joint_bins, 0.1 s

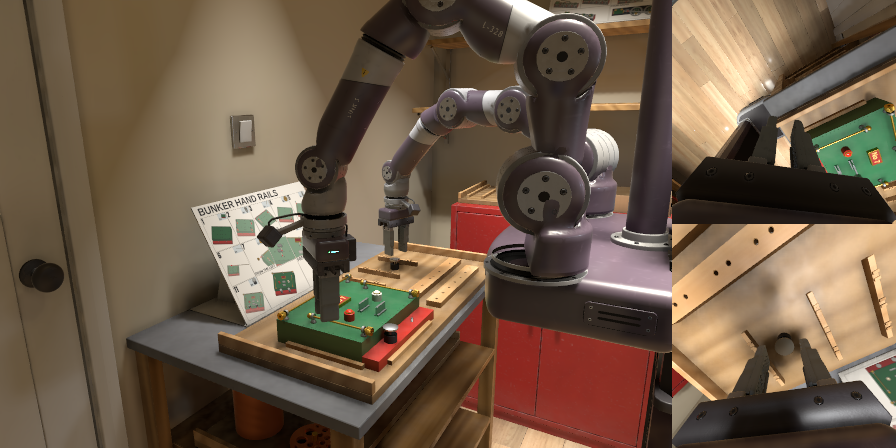R joints 20 55 22 59 0 45 0, 539 -362 80, 0 0 -100, 34 94 0, 44. L joints 16 -3 50 104 0 30 -147, 346 272 180, 0 0 -100, 76 -64 0, 22. Torso joints 775. Base. Camera -60 855 494, 53 -81 -24, -84 -55 -3

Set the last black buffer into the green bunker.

128 128 128 128 128 128 128 119 128 128 128 128 128 128 128 59 128 128 128 128
